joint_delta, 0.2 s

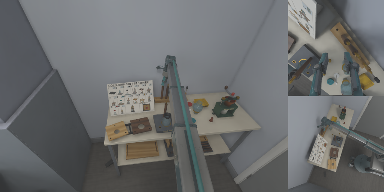R joints 10 95 240 248 6 -91 -59, 999 -136 261, 8 10 -99, 77 -64 -1, 39. Torso joints 701. Camera 40 160 921, 76 -9 -64, -11 -99 0

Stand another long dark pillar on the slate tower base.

R497494520520493504502500
